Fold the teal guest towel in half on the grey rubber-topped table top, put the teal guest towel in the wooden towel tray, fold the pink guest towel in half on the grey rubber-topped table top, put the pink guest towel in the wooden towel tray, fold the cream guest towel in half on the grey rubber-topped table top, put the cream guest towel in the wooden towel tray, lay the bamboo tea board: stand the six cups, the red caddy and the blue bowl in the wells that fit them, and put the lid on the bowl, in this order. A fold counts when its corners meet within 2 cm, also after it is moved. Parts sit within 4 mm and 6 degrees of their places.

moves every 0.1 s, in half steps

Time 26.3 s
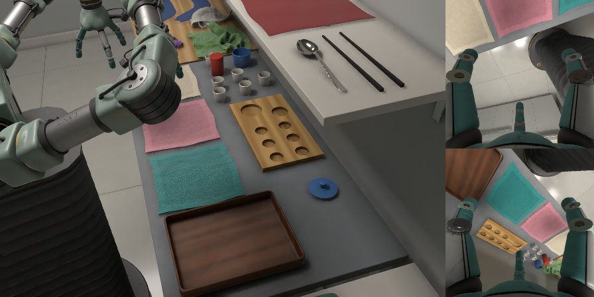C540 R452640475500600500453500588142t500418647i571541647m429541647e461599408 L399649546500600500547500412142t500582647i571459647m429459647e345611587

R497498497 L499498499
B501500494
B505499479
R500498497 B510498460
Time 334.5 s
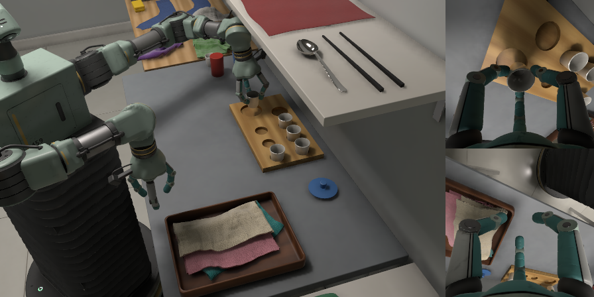C540 R445695437500600500482500598051t500467647i529516646m471517646e388634395 L513703555516599495595483475039t500529647i524486646m477487647e449658604

L523496381
L523496381
L524496382
L523498384
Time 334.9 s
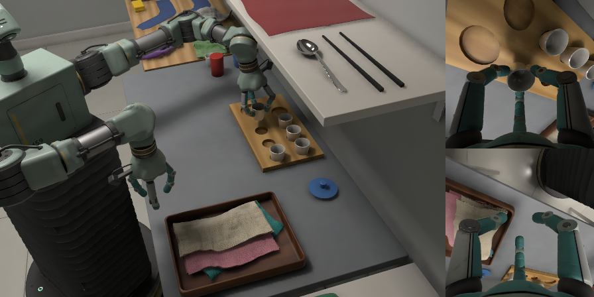C540 R445695437500600500482500598051t500467647i529516646m471517646e388634395 L516703536516599495595483475039t500529647i524486646m477487647e459652593

L523500387
L523504397500500500500
L523508408e549478419
L519510425
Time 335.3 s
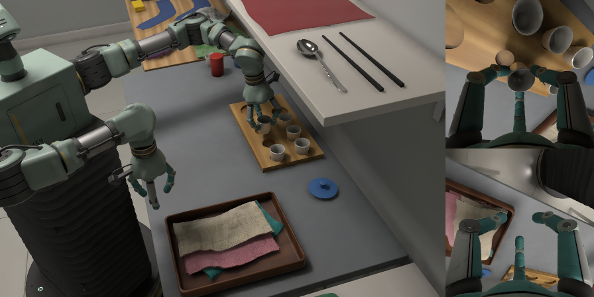C540 R445695437500600500482500598051t500467647i529516646m471517646e388634395 L520704520516599495595484475039t500529647i524486646m477487647e467648581

L516510440
L511508455
L508506469
L503502482
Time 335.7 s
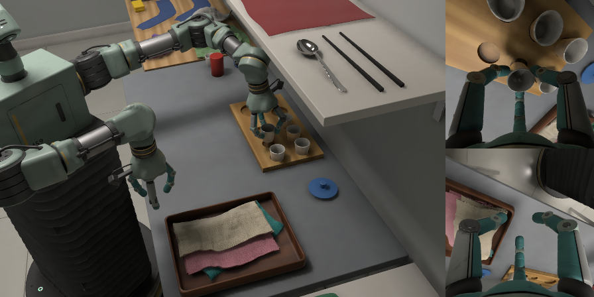C540 R445695437500600500482500598051t500467647i529516646m471517646e388634395 L522706513516599495595484475039t500529647i524486646m477487647e471647573

hold
hold
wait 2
L497498500
L499502499
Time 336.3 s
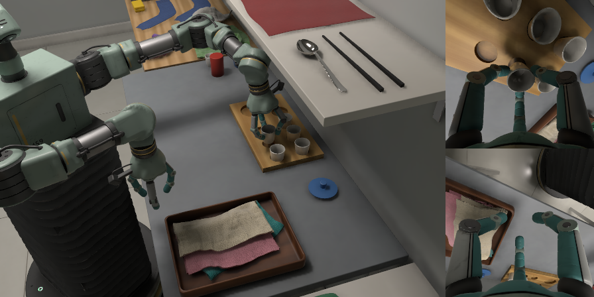C540 R445695437500600500482500598051t500467647i529516646m471517646e388634395 L522706512516599495595483475039t500529647i524486646m477487647e471647572

L499506499
L499508499t500495498i495502498m505503498
L499510499
L499512499
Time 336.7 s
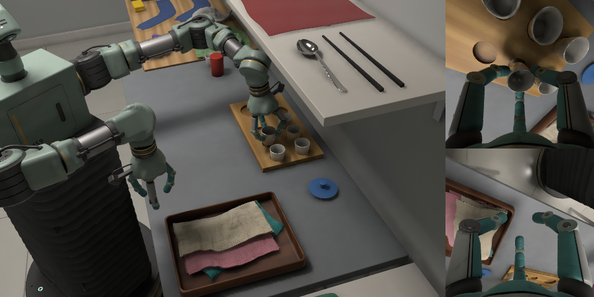C540 R445695437500600500482500598051t500467647i529516646m471517646e388634395 L523708512516599495595483475039t500529646i523486646m477487647e472648572

L499512499
L497512500t500494498i494504498m507504498
L497512500i493505497m508505497
L497512500
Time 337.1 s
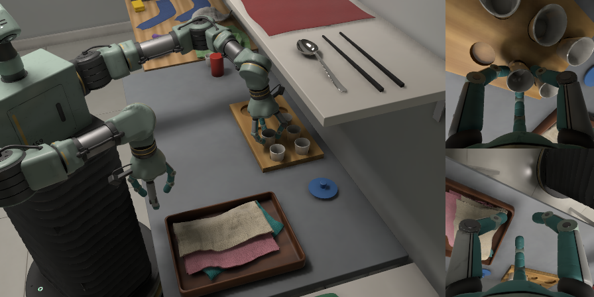C540 R445695437500600500482500598051t500467647i529516646m471517646e388634395 L523710512516599495595483475039t500528646i523486646m477486647e472649572

L497512500t500494498
L497510500
L497506500
hold
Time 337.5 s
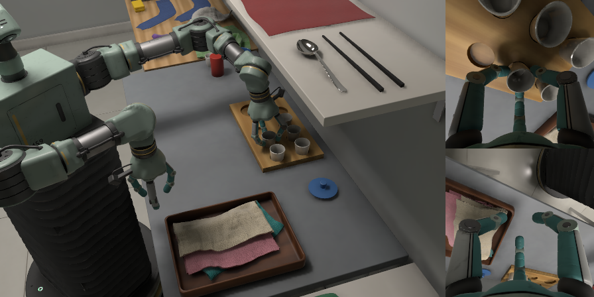C540 R445695437500600500482500598051t500467647i529516646m471517646e388634395 L523712512516599495595483475038t500528646i523486646m478487646e472649572

hold
Lt500495498i495503498m506504498
L497498500t500498500i498501500m502501500
Lt500501500i501500500m499500500
Lt500502500i502499500m498499500
Lt500503500i503498500m497498500
Lt500504500i504498500m496498500
Lt500507500i507496500m492495500
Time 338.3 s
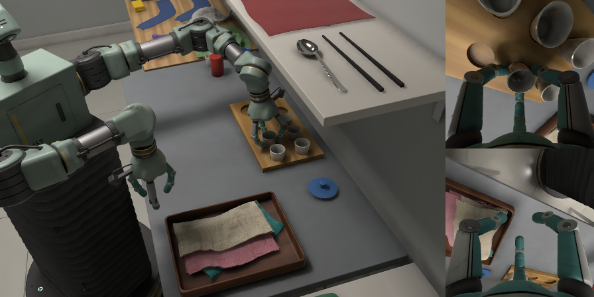C540 R445695437500600500482500598051t500467647i529516646m471517646e388634395 L523713512516599495595483475045t500532646i526485646m475485647e472650572

hold
Lm494497500
hold
hold
Li501499501
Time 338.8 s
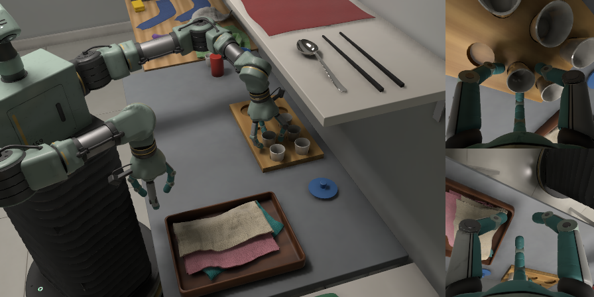C540 R445695437500600500482500598051t500467647i529516646m471517646e388634395 L523712512516599495595483475059t500538646i532482646m467481647e472650572

L497494500
L497490500
L497482500
L497474500
L497466500
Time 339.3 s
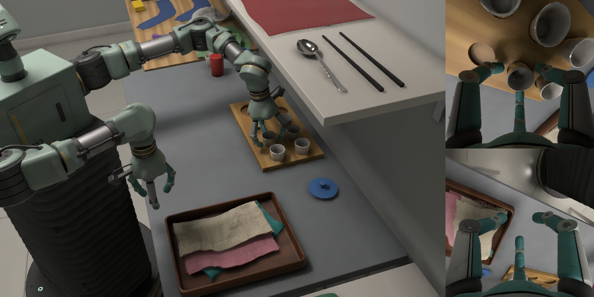C540 R445695437500600500482500598051t500467647i529516646m471517646e388634395 L523711512516599495595483475060t500538646i533481647m467481647e472649572

L497456500
L494448502
L491444511
L487446525
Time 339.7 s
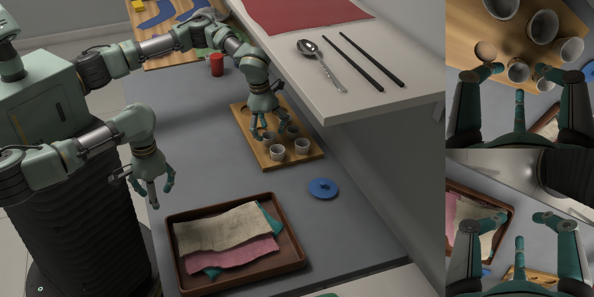C540 R445695437500600500482500598051t500467647i529516646m471517646e388634395 L523704512516599495595483475060t500538646i533481647m467481647e471647572

L479458548
L469472570501498499500
L459482590
L454488602503496500500
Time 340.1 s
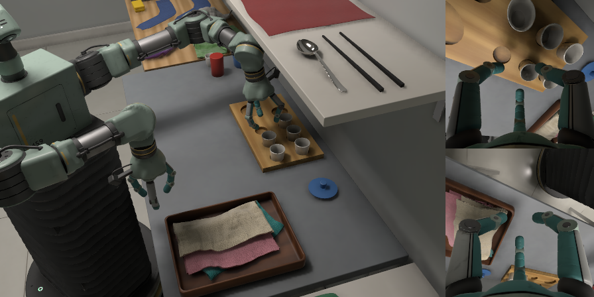C540 R445695437500600500482500598051t500467647i529516646m471517646e388634395 L519699521517598496595483476060t500538646i533481647m467481647e467646581

L451492607
L452492609504496502500
L452492609
L452492609
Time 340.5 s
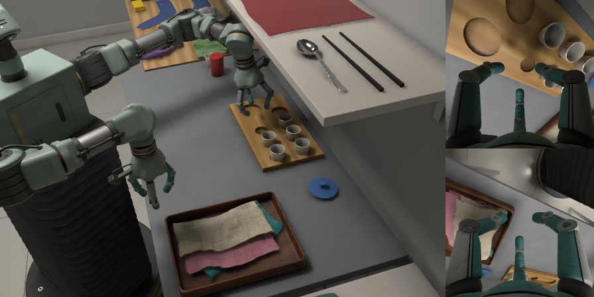C540 R445695437500600500482500598051t500467647i529516646m471517646e388634395 L513698538516599497596483477060t500538646i533481647m467481647e458651594

L451492610503498500500
L451492610504496499500
L451492610
L451492610
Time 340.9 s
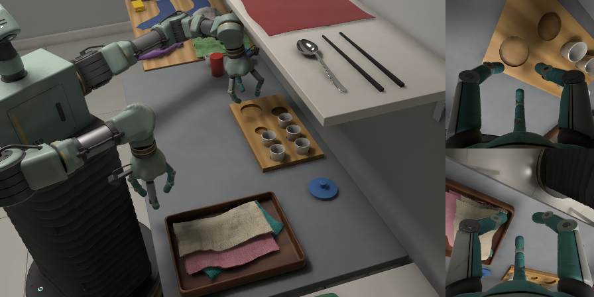C540 R445695437500600500482500598051t500467647i529516646m471517646e388634395 L506697556517599499596483479060t500538646i533481647m467481647e448658604

L451492610504496502500e433542545
L452492612e434530543
L451492610504496502500e426512544
L451492610e418496546
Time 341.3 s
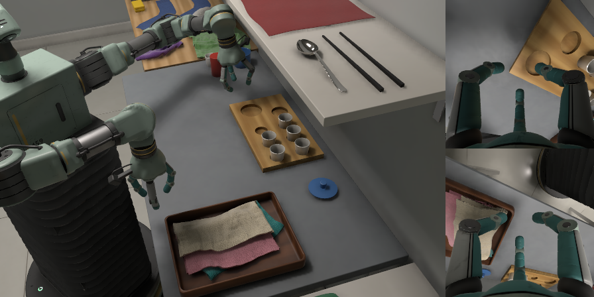C540 R445695437500600500482500598051t500467647i529516646m471517646e388634395 L499697573516599500597484480060t500538646i533481647m467481647e436664612

L451492610504496499500e419482542
L452490612e417482539
L452490612504496499500e419480535
L454490610e422486529
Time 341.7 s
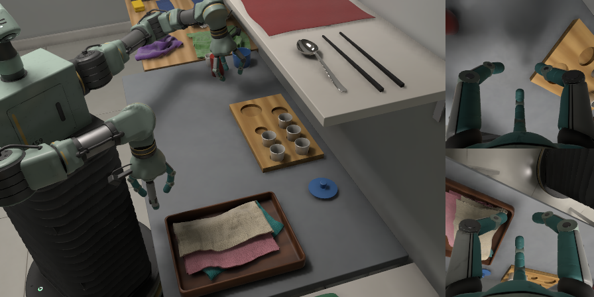C540 R445695437500600500482500598051t500467647i529516646m471517646e388634395 L492696591517599502597484481060t500538646i533481647m467481647e423662619

L451492610503496500500e428490524
L454492610e432494520
L455492612503496500500e437496516
L455494612
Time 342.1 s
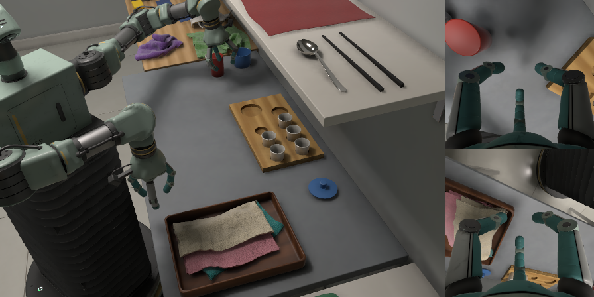C540 R445695437500600500482500598051t500467647i529516646m471517646e388634395 L485695608517599503597484483060t500538646i533481647m467481647e411660623

L455496612503498500500
L455498612503498500500
L458498612503496500500e463490506
L458496612e467492505
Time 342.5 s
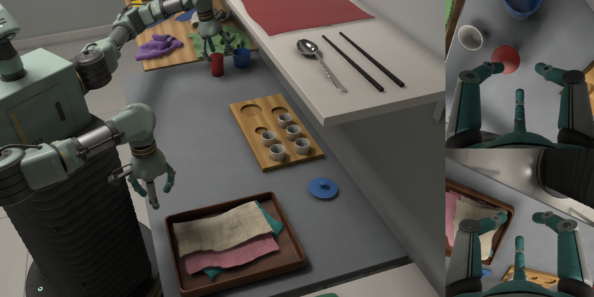C540 R445695437500600500482500598051t500467647i529516646m471517646e389634395 L479695626516599505597485484060t500538646i533481647m467481647e403659625

L458496609503496500500
L459498605
L463500594503498500500
L468504582503498500500
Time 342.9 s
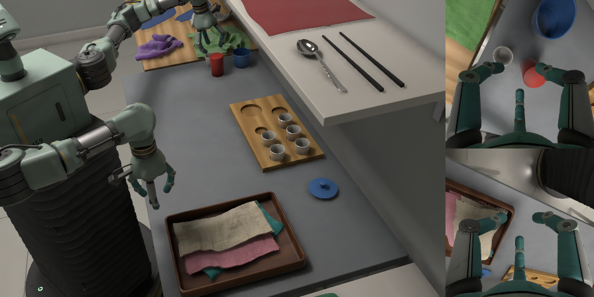C540 R445695437500600500482500598051t500467647i529516646m471517646e388634395 L474695643516599506598485485060t500538646i533481647m467481647e398657625

L476512561
L482520543
L489526523
L492528512e503524500
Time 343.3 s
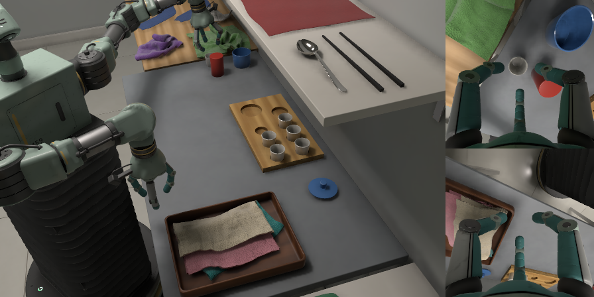C540 R445695437500600500482500598051t500467647i529516646m471517646e388634395 L471698651516599507598485486060t500538646i533481647m467481647e397657626

L496526504e506522500
L496522501e506520500
L497512500e506510500
Le501508499
